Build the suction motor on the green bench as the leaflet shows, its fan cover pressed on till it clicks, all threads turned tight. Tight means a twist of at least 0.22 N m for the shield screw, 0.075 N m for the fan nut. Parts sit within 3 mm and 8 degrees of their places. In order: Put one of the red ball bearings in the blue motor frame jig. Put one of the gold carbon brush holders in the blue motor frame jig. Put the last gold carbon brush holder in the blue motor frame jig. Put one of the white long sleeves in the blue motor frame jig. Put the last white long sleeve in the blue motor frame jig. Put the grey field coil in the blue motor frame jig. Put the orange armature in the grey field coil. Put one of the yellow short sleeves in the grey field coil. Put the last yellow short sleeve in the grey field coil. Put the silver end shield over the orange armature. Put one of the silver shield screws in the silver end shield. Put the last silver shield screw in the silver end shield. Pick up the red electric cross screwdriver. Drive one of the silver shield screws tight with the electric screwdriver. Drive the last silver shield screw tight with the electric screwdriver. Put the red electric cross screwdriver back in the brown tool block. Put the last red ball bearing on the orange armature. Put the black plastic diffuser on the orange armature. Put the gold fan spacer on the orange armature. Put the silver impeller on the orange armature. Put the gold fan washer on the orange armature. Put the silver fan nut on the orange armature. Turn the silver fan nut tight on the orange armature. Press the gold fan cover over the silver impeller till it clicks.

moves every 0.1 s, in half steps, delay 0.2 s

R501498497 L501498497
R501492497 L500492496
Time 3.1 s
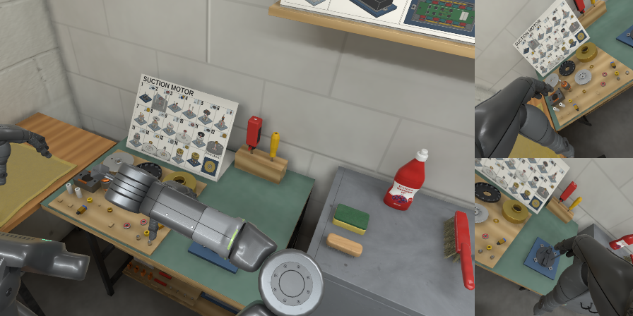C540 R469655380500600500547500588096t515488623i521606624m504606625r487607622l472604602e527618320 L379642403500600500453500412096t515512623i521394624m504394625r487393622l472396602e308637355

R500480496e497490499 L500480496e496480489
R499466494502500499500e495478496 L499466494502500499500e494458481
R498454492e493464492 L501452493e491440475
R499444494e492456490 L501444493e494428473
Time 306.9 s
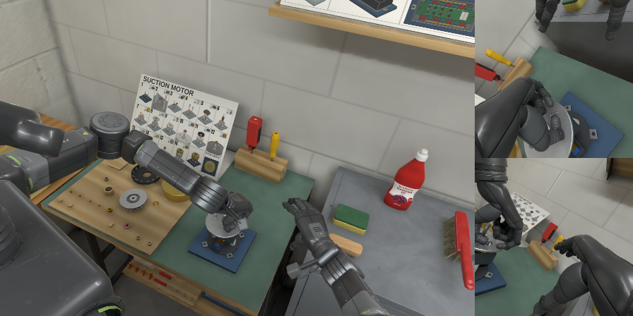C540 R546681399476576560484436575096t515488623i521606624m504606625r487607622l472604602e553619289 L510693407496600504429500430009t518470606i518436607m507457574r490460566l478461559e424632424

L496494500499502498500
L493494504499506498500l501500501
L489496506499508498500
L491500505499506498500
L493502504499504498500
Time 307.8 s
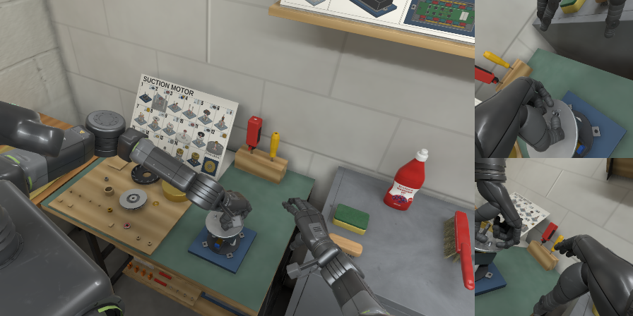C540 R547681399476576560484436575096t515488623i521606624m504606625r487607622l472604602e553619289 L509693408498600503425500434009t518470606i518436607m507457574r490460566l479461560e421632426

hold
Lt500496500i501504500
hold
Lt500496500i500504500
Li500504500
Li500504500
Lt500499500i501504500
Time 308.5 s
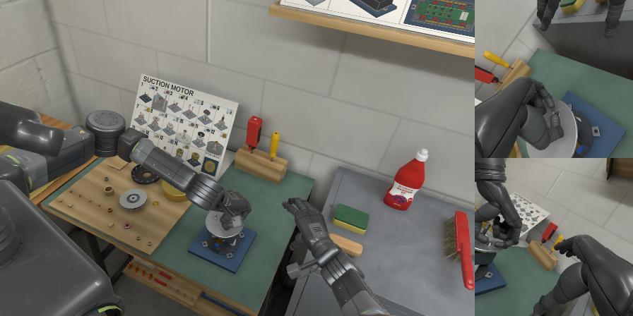C540 R546681399476576560484436575096t515488623i521606624m504606625r487607622l472604602e553619289 L509693408498600503425500434003t518466606i518439607m507456574r490460566l479461560e421632426

Lt500498500i501504500
Lt500497500i500504500
Lt500501500i500501500
Lt500498498i500502498m500500498r500500498l500500498
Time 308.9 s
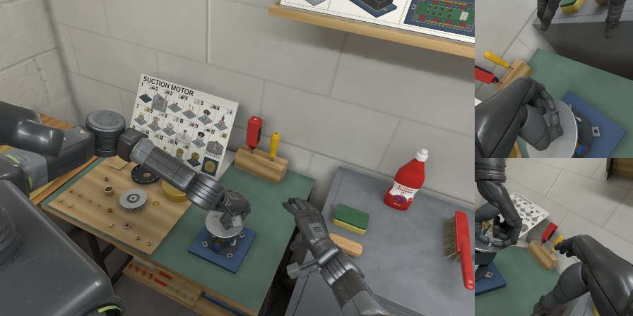C540 R546681399476576560484436575096t515488623i521606624m504606625r487607622l472604602e553619289 L509693408498600503425500433000t518465606i519444608m507456574r490460566l479461560e421632426

Lm500500497r500500497
Lt501496498i501504498m500500497l501500497
Lm500500497r500500497
Lm500500497r500500497l501500498
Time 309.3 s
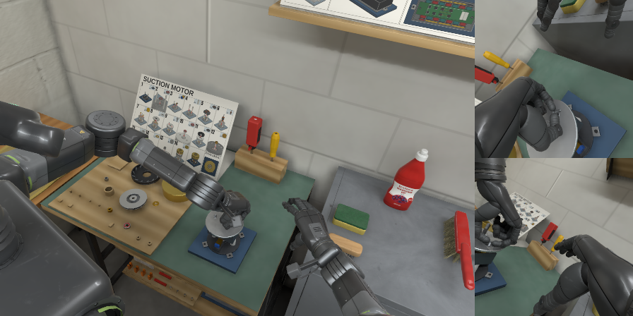C540 R547681399476576560484436575096t515488623i521606624m504606625r487607622l472604602e553619289 L509693408498600503425500434000t517464606i519445607m507456573r490460564l479461558e421632426

Lt500497499i500503499m500500497l500500498
Lm500500497r500500497l500500498
L497494499m500500497l500500498
L497490499
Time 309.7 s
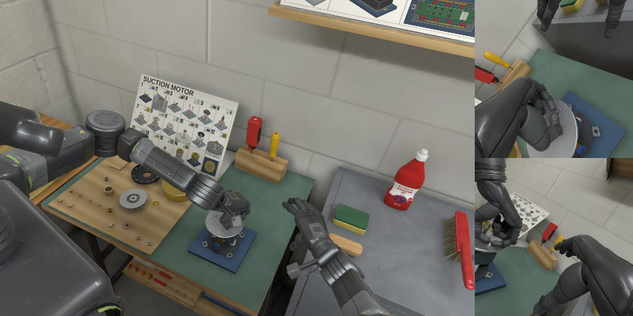C540 R546681399476576560484436575096t515488623i521606624m504606625r487607622l472604602e553619289 L509693408498600503425500433000t518464605i519445607m507456569r490460561l479460556e421632426

L497486499m500499498r500499498l500499498
L497484499
L497484499
L498486501i501504498m500500499r499499499l500499499
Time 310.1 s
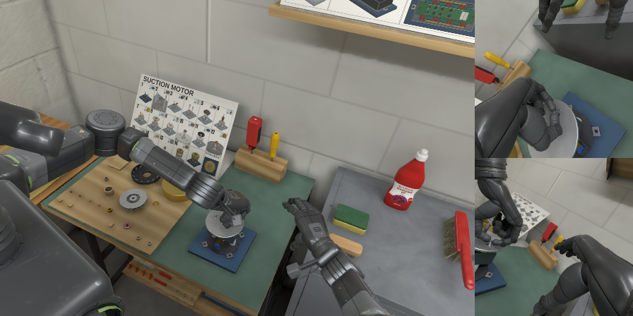C540 R547681399476576560484436575096t515488623i521606624m504606625r487607622l472604602e553619289 L509692407498600503425500434000t518464606i519445608m507456566r490460559l479460553e421631426

hold
hold
L497496499
hold
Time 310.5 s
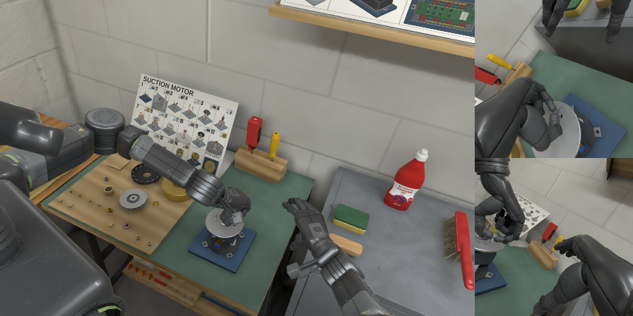C540 R546681399476576560484436575096t515488623i521606624m504606625r487607622l472604602e553619289 L509690407498600503425500434000t518464606i519445608m507455565r490459557l478459552e421630426

hold
hold
L499494498507506505500e511484496
L500490496516510509500
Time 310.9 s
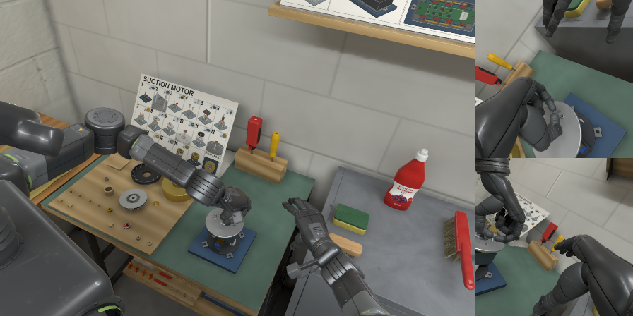C540 R546681399476576560484436575096t515488623i521606624m504606625r487607622l472604602e553619289 L509690407498600503425500433000t518464606i519446607m507455564r490459557l478459552e421630426

L502486495524516514500
L501486493528518517500
L501484493529520519500
L502484495529518519500
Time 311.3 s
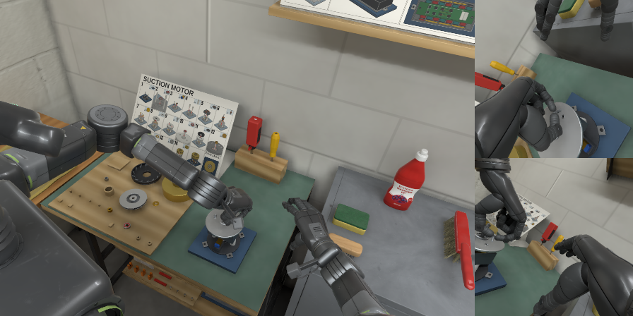C540 R546681399476576560484436575096t515488623i521606624m504606625r487607622l472604602e554619289 L509688407493599512421502438000t517464606i519446607m507455564r490459557l478459552e425626425

L502486495529518519500
L502486495530520518500
L501488493529520516500
L500492496530520513500e525476479
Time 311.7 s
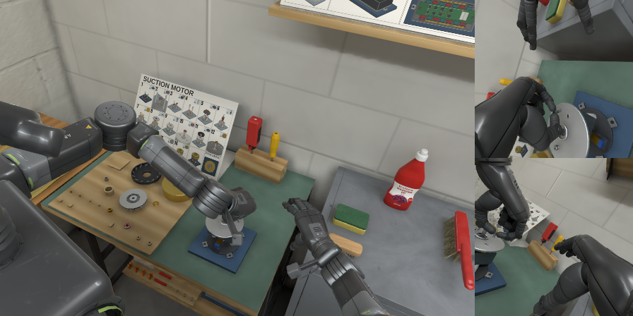C540 R547681399476576560484436575096t515488623i521606624m504606625r487607622l472604602e553619289 L510685407483593533414502450000t517464606i519446607m507455564r490459557l478459552e431621421

L496498497531520510500
L495502498533520509500
L495504498533518509500e520506482
L495504498533518509500e514518488
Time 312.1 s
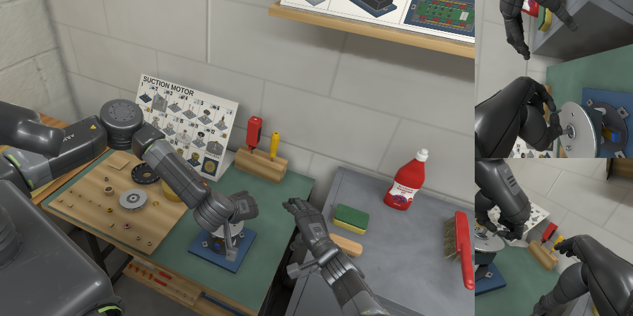C540 R547681399476576560484436575096t515488623i521606624m504606625r487607622l472604602e553618289 L510684407481582555407503463000t517464606i519446607m507455564r490459557l478459552e436617417

L493504499533520509500e508528493
L493504499532520508500e506530494
L494508501529516507500e503534496
L494512501522512506500e499536498
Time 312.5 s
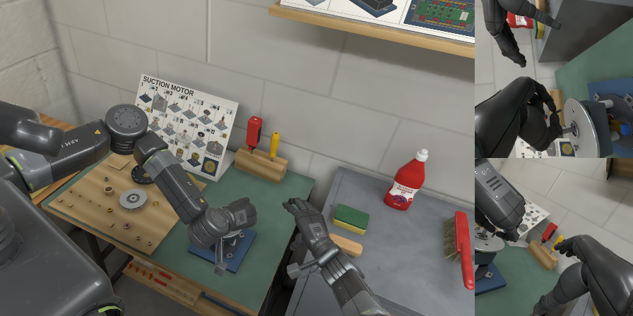C540 R546681399476576560484436575096t515488623i521606624m504606625r487607622l472604602e553619289 L510684408484566574403503476000t517464606i519446607m507455564r490459557l478459552e439620414

L496516500e496536500
L496514502504504500500e496530500
L496510502e496528500
Le493520504
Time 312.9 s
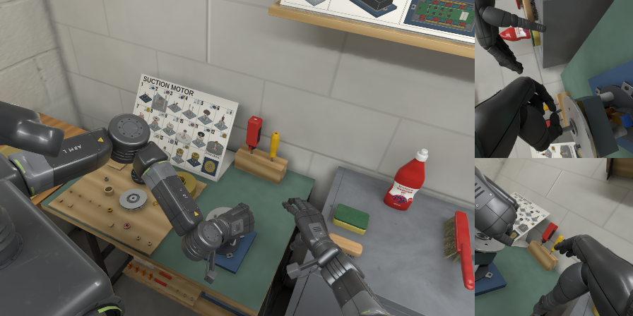C540 R547681399476576560484436575096t515488623i521606624m504606625r487607622l472604602e553618289 L509686408489553584401502485000t517464606i519446607m507455564r490459557l478459552e439626414

hold
hold
hold
L496500500
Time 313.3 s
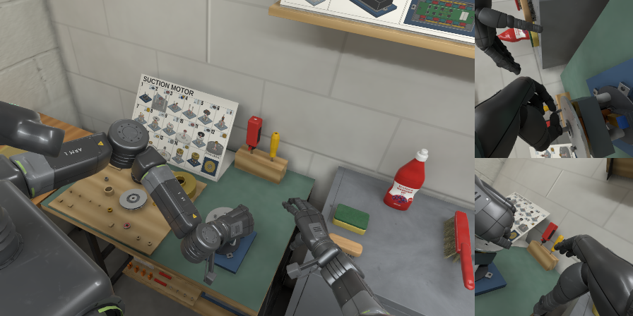C540 R546681399476576560484436575096t515488623i521606624m504606625r487607622l472604602e553619289 L509688408490553584401502486000t517464606i519446607m507455564r490459557l478459552e437630415

L496502500
L496504500t501496499r500499500
L498504501
L498502501
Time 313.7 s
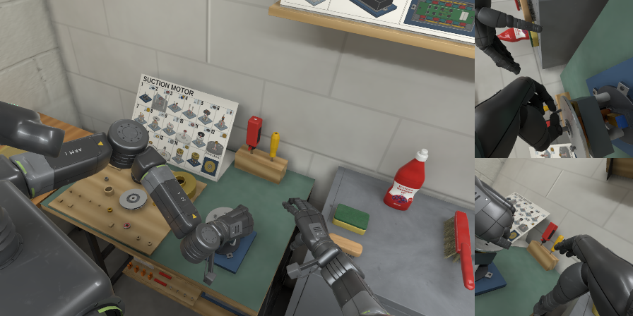C540 R547681399476576560484436575096t515488623i521606624m504606625r487607622l472604602e553619289 L509688408490553584401502486000t517464606i519446607m507455564r490459557l478459552e437630415

hold
hold
hold
hold
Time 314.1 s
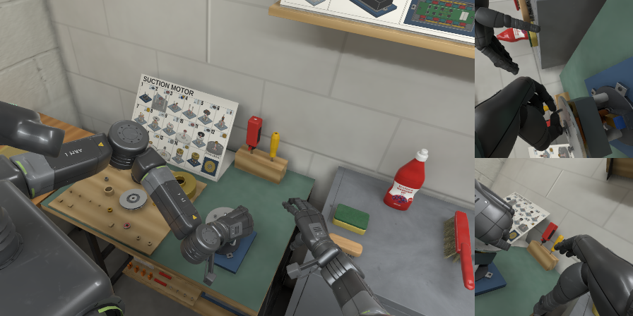C540 R547681399476576560484436575096t515488623i521606624m504606625r487607622l472604602e553619289 L509689409490553584401502486000t518464607i519446608m507455564r490458557l478459552e437631415

hold
L496498497
hold
L496500497
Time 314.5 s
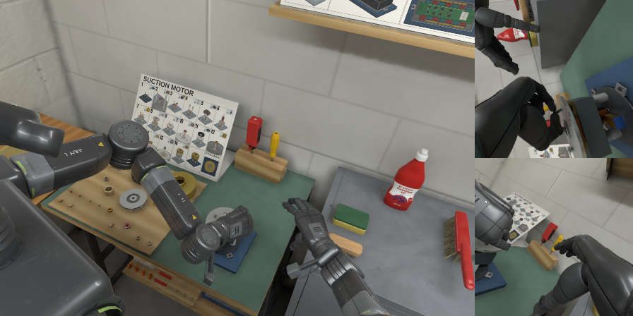C540 R546681399476576560484436575096t515488623i521606624m504606625r487607622l472604602e553619289 L509689409490553584401502486000t518464607i519446607m507455564r490458557l478459552e437631415

hold
hold
hold
hold
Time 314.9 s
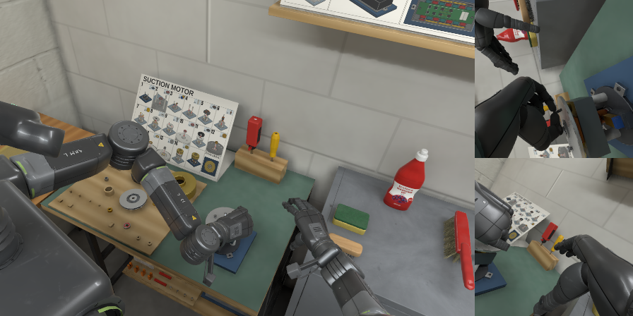C540 R546681399476576560484436575096t515488623i521606624m504606625r487607622l472604602e553619289 L509689408490553584401502486000t518464607i519446607m507455564r490458557l478459552e437631415

L497498499
hold
hold
L497498499505500502500e505512493
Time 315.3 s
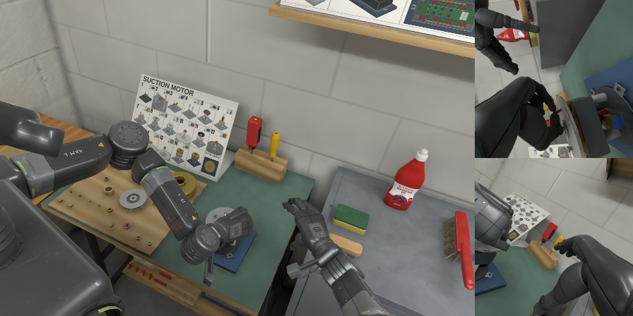C540 R546681399476576560484436575096t515488623i521606624m504606625r487607622l472604602e553619289 L509689408490553584401502486000t518464607i519446607m507455564r490458557l478459552e437631415

L497498499509500504500e503516494
L498498496512500505500
L498498496515500506500t501496497i500502499e510518485
L498498496516500505500
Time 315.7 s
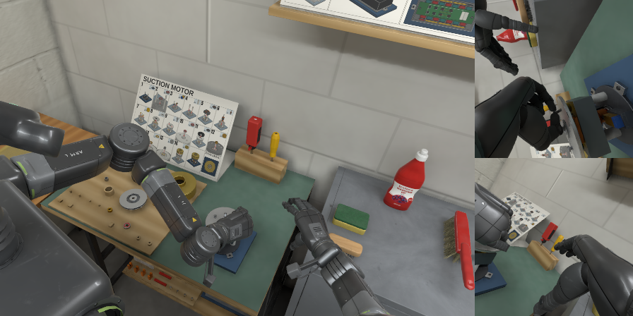C540 R546681399476576560484436575096t515488623i521606624m504606625r487607622l472604602e553619289 L509689408489550586401501486000t518464607i519446607m507455564r490458557l478459552e438633414

L498500496519500505500e511522483
L498500496519500505500
L498500496519500505500e511522483
L498498496516500505500
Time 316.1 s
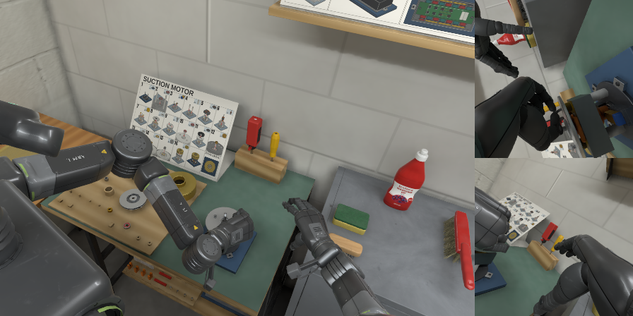C540 R547681399476576560484436575096t515488623i521606624m504606625r487607622l472604602e553618289 L509689408487540591401499486000t518464606i519445607m507455564r490458557l478459552e440636411

L498500496516500505500e507522484
L498498496514500504500
L498500496512500505500e503522489
hold
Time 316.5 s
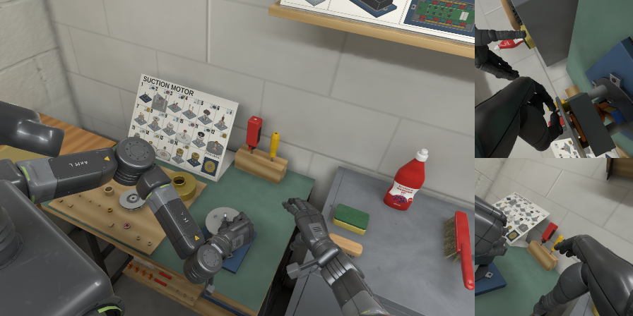C540 R546681399476576560484436575096t515488623i521606624m504606625r487607622l472604602e553619289 L509689407486528595401497486000t518464606i519445608m507455564r490458557l478459552e441639408

L497500499503500501500e494522497
Le491518500
L496500502
hold
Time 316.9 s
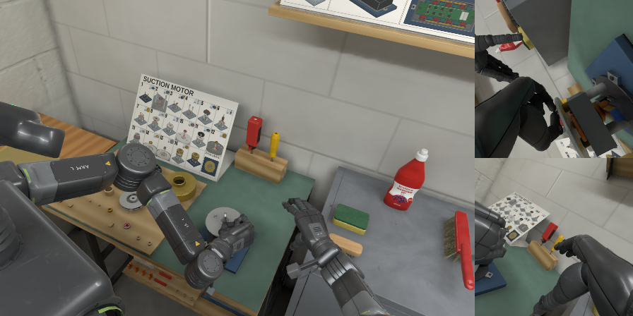C540 R547681399476576560484436575096t515488623i521606624m504606625r487607622l472604602e553619289 L509689407485523596401496486000t518464606i519445608m507455564r490458557l478459552e441643407

hold
hold
L497500499e496514497
Le494520497
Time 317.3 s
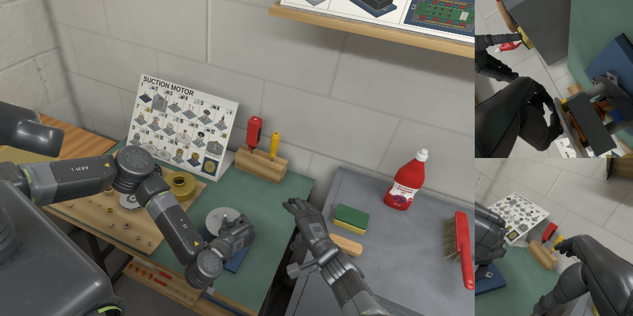C540 R546681399476576560484436575096t515488623i521606624m504606625r487607622l472604602e553619289 L509689407485523596401496486000t518464606i519445608m507455564r490458557l478459552e440645407

L497502499
hold
hold
hold
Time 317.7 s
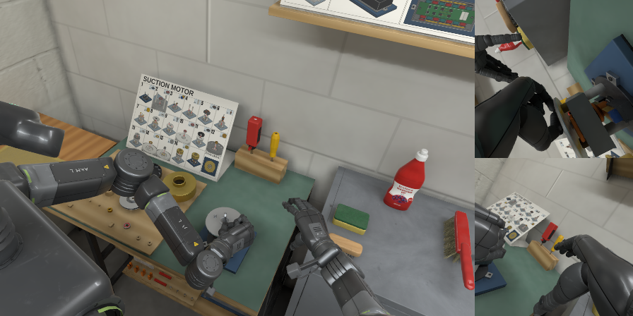C540 R546681399476576560484436575096t515488623i521606624m504606625r487607622l472604602e553618289 L509690407485523596401496486000t518464606i519445608m507455564r490458557l478459552e439647407

Lt500498499i501502499
Lt501500500i500501500
Lt500501500i500499500
Lt500502500i499498500
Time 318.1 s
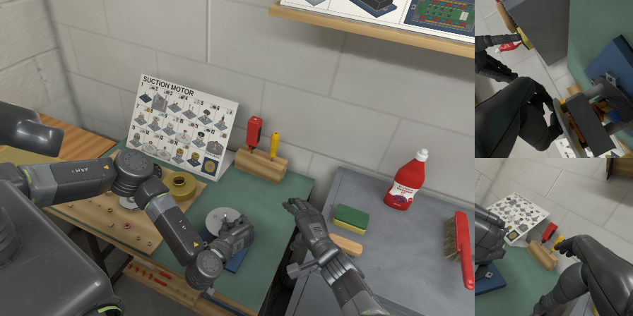C540 R547681399476576560484436575096t515488623i521606624m504606625r487607622l472604602e553619289 L509690407485523596401496486000t518464606i519445608m507455564r490458557l478459552e439647407

Lt500503500i500497500
Lt500503500i500496500m500500501
Lt499504500i499494500m500501505r500500502l501502503
Lt499502500m500500506r501503504
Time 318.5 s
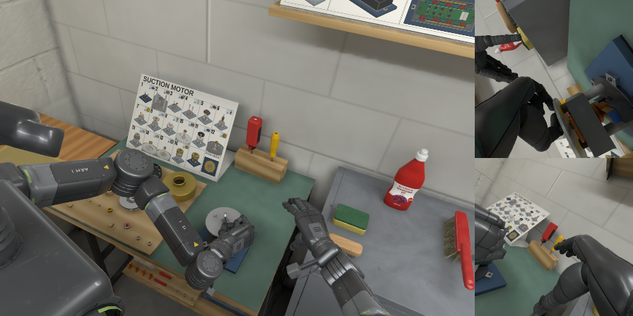C540 R546681399476576560484436575096t515488623i521606624m504606625r487607622l472604602e553619289 L509690407485523596401496486001t519466606i518443608m507455564r490458557l478459552e439647407

Lm500500506r500502506l500502505
Lm500500505r500500504l500501504
Lr500499503l500500503
Lr500500502
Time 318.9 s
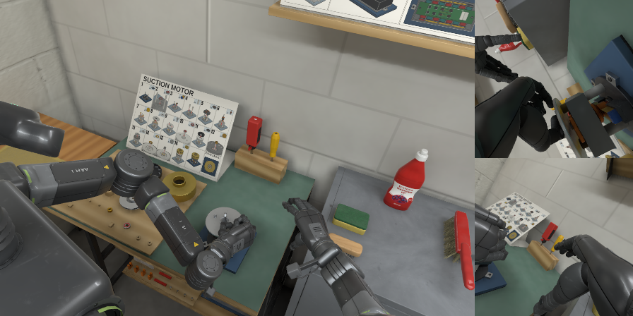C540 R546681399476576560484436575096t515488623i521606624m504606625r487607622l472604602e553619289 L509690407485523596401496486007t518469606i518437608m507456570r490460561l479461555e439647407

Lm499500501r500500502l500500502
hold
Lr500500501
L497496499
L497484499e496504502
L497468499e489510506
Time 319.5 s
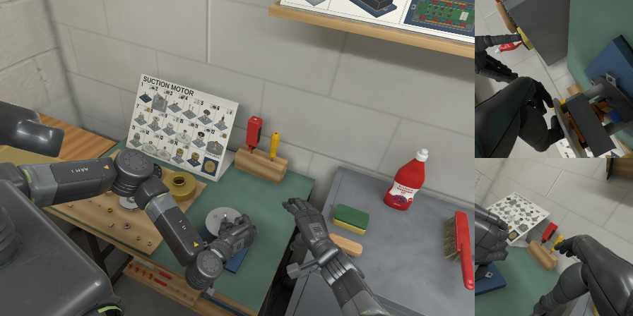C540 R546681399476576560484436575096t515488623i521606624m504606625r487607622l472604602e553619289 L509690407485523596401496486007t518469606i518437608m506456574r490459565l478461559e439647407

L497442499e484516509
L498416501e482518508
L498396501e486512508
L496392505499498498500e496490509
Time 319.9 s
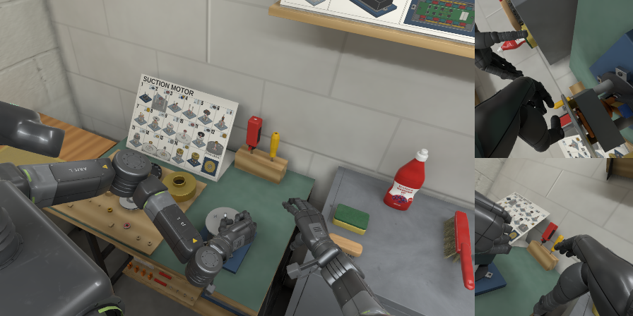C540 R547681399476576560484436575096t515488623i521606624m504606625r487607622l472604602e553619289 L509684407485523596401495486007t518469606i518437608m506456574r490460566l478461560e437649408

L499406510485492494500e507472508
L502424515469482490500e511462508
L503446519453476485500e513458507
L503460521445472480500e509452511
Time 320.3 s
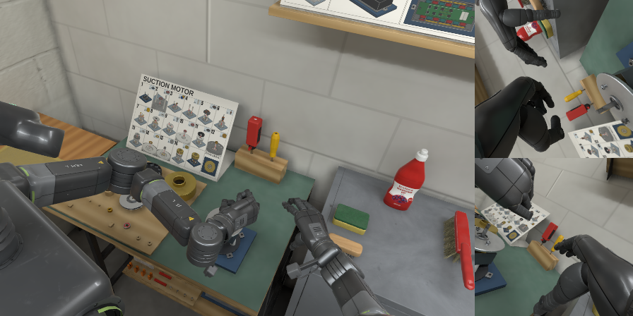C540 R546681399476576560484436575096t515488623i521606624m504606625r487607622l472604602e553619289 L509665408484527595401496484007t518469606i518437608m506456574r490460566l478461560e436648411

L502466524442470477500e503468510
L501472527442470477500e498492505
L499476528443470475500e493496508
L498478529445472471500e482480521
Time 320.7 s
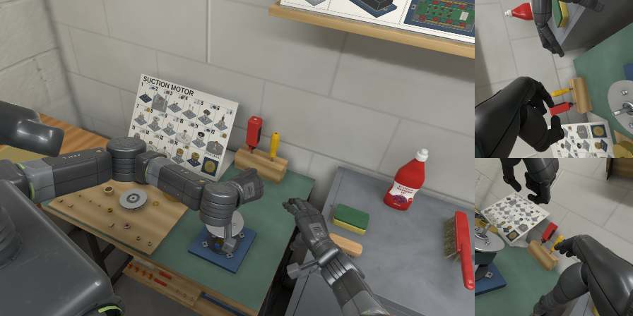C540 R547681399476576560484436575096t515488623i521606624m504606625r487607622l472604602e553618289 L510657411473560575406500467007t518469606i518437608m506456574r490460566l478461560e437640412

L498476529448472467500e471468534
L496476530450470464500e462464539
L496478530451470461500e456468540
L495478528452472463500e451472539
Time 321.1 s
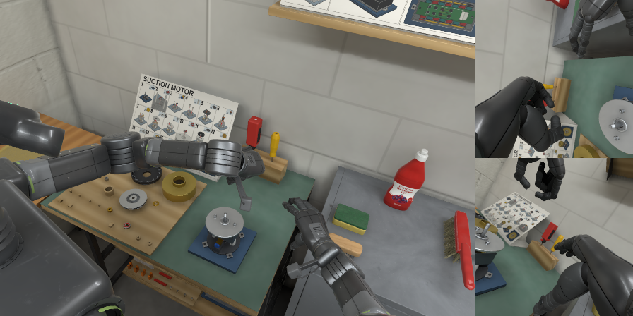C540 R547681399476576560484436575096t515488623i521606624m504606625r487607622l472604602e553618289 L510654416476588540414501449007t518469606i518437608m506456574r490460566l478461560e434637416

L495484523460476469500e463488527
L495488516472484479500
L497494506484492488500
hold
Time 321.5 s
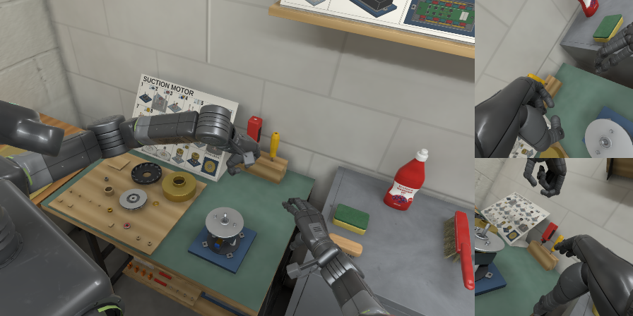C540 R546681399476576560484436575096t515488623i521606624m504606625r487607622l472604602e553619289 L511651420495600507426501432007t518469606i518437608m506456574r490460566l478461560e425631424

L497496499
hold
hold
hold
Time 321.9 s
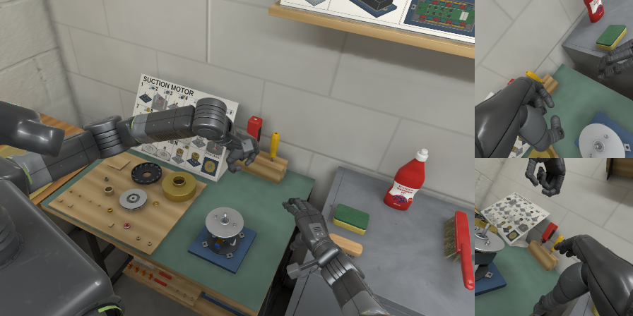C540 R547681399476576560484436575096t515488623i521606624m504606625r487607622l472604602e553619289 L511650421500600500429500430007t518469606i518437608m506456574r490460566l478461560e423633425

hold
R495496503 L494498501 B500500499
R491496505 L490498503500498500500 B500499497
R487498509500498500500 L485498506 B501498495
R483498511500496500500 L482498508500496500500 B501498494
R482498517500496500500 L479498512 B502497492
R477496520500496500500 L474498514500496500500 B502497490
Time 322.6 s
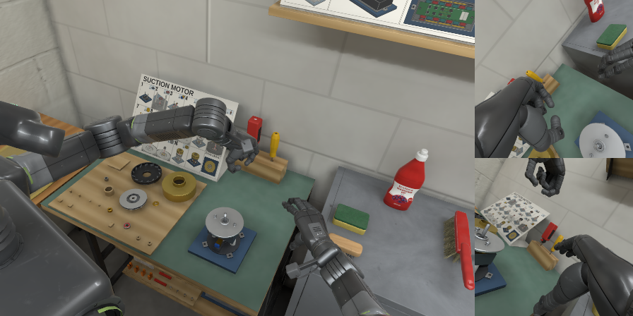C540 R546681399476576560484436575096t515488623i521606624m504606625r487607622l472604602e554619288 L511650421500600500429500430007t518469606i518437608m506456574r490460566l478461560e423633425

R474498523500496500500 L470498516500496500500 B502496488
R471498525500494500500 L465498519500494500500 B502495486
R467496527500494500500 L461498520500492500500 B503495485
R466496530500492500500 L459498520500492500500 B503495484
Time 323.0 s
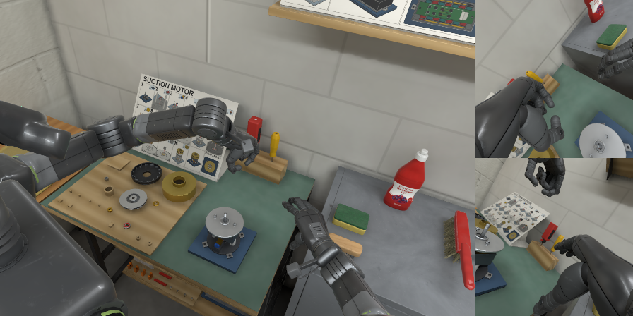C540 R546681399476576560484436575096t515488623i521606624m504606625r487607622l472604602e554619288 L511650421500600500429500430007t518469606i518437608m506456574r490460566l478461560e424634427

R460498536499492498500 L454498525500492500500 B503494482
R459498537501492497500 L452498529500492500500 B503493481
R457498538502492499500 L449498528500492500500 B503493479
R455498539500490500500 L448498526500492500500 B504493478
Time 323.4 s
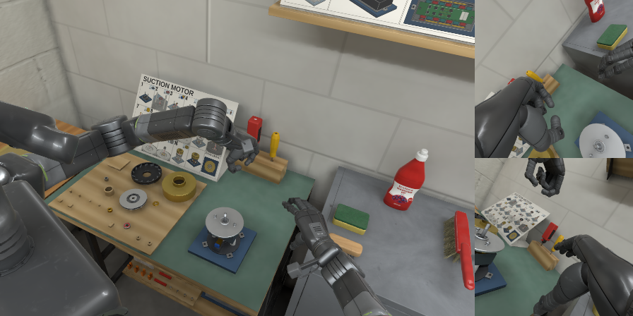C540 R546681399476576560484436575096t515488623i521606624m504606625r487607622l472604602e555619288 L511650421500600500429500429007t518469606i518437608m506456574r490460566l478461560e426635429

R452496542500490500500 L445498528500490500500e453500519 B504493478
R452496545500490500500 L442498532500490500500 B504492477
R450498546500490500500 L440498533500490500500 B504492476
R449496544500490500500 L441498530500490500500 B504492476
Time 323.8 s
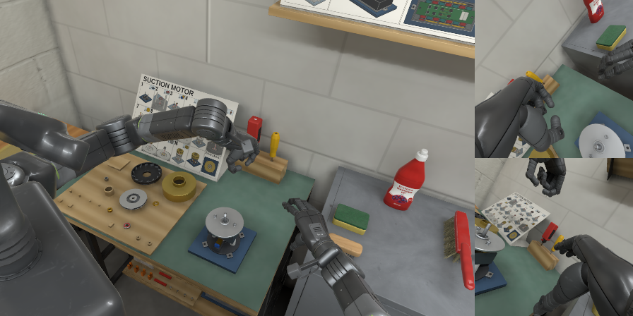C540 R547681399476576560483436575096t515488623i521606624m504606625r487607622l472604602e556620287 L511650421501600500429501430007t518469606i518437608m506456574r490460566l478461560e428637432

R449498544500490500500 L442498532499490503500 B504492476
R449498544500490500500e490498551 L440498533499490503500 B504491475
R448498547502490499500 L440498533500490500500 B504491475
R452498545502490499500 L442498532500490500500 B504492476
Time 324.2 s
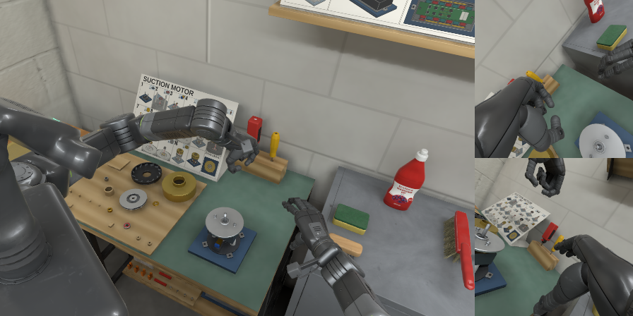C540 R546681399476576560484436575096t515488623i521606624m504606625r487607622l472604602e556621287 L511650421500600500429500430007t518469606i518437608m506456574r490460566l478461560e429637435

R451500543500490500500 L442496532500490500500 B504492476
R451496543500490500500 L441498530500490500500 B504492476
R452496542500490500500 L443498529500490500500 B504492477
R452498542500490500500 L445498528501490502500 B504493477
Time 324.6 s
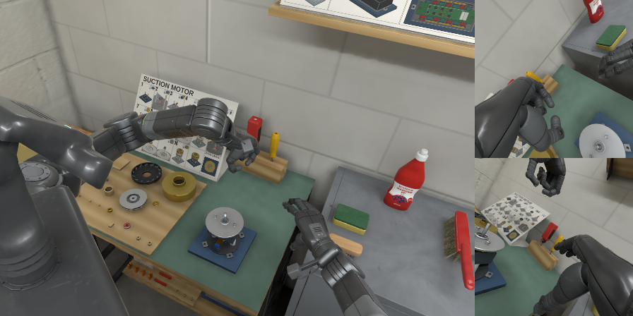C540 R547681399476576560484436575096t515488623i521606624m504606625r487607622l472604602e556622286 L511650421501600500428500430007t518469606i518437608m506456574r490460566l478461560e431638437

R456498540500492500500 L449498528501490502500 B504493478
R457498538500492500500 L453498526500490500500 B503493480
R461496533502492499500 L456498524500492500500 B503493481
R463496532502492499500 L455496522500492500500e450488509 B503494482
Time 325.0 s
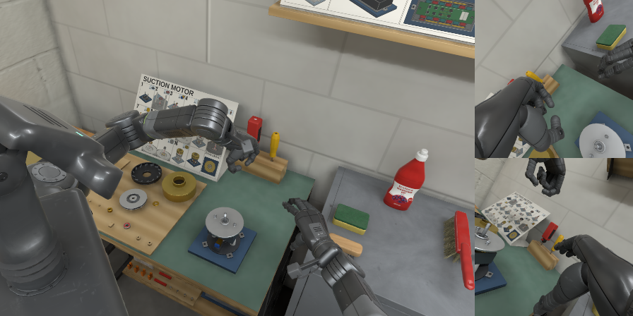C540 R547681399476576560484436575096t515488623i521606624m504606625r487607622l472604602e555622286 L511650421500600500429500430007t518469606i518437608m506456574r490460566l478461560e432638438

R466496530500494500500 L459496520500494500500 B503495483
R469498526500494500500 L464498518500494500500 B502495485
R471498523500494500500 L468498516500494500500 B502495486
R476498518 L473498513501494502500 B502496488
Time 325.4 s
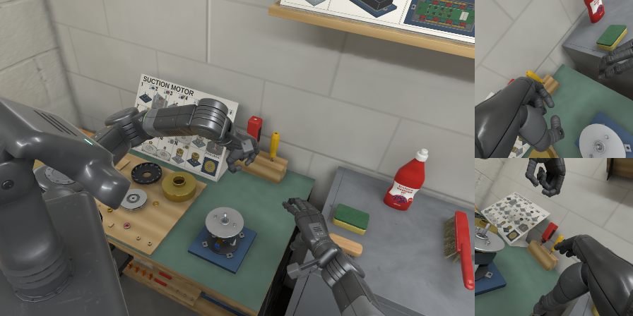C540 R547681399476576560484436575096t515488623i521606624m504606625r487607622l472604602e554623286 L511650421501600500429501430007t518469606i518437608m506456574r490460566l478461560e431636439

R479498516500496500500 L476496511 B502497490
R483498514 L480496509500496500500 B502497492
R486498512502496499500 L483498507 B501498494
R490496508 L489498504500498500500 B501499495
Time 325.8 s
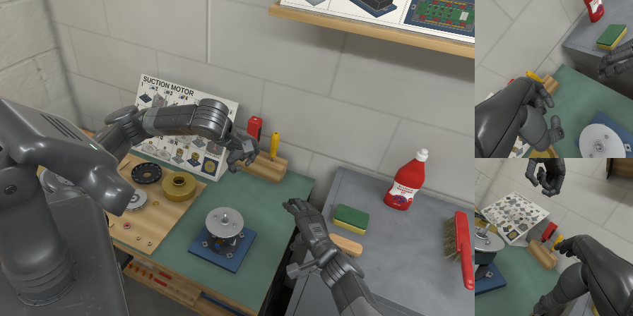C540 R547681398477576560484436575096t515488623i521606624m504606625r487607622l472604602e553623285 L511650421500600500429500430007t518469606i518437608m506456574r490460566l478461560e431635439

L491498500
hold
hold
R498498496
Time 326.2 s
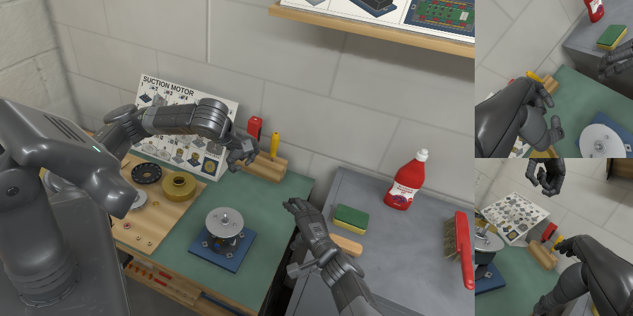C540 R547681399477576560484436575096t515488623i521606624m504606625r487607622l472604602e553623286 L511650421500600500429500430007t518469606i518437608m506456574r490460566l478461560e431634440

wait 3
Lt500502503i500497503m500500502
Lt500510511i499488512m500498516
Lt500526518i501473517m499486536
Lt499535515i504464512m498455547
Lt500531507i506474505m501441534
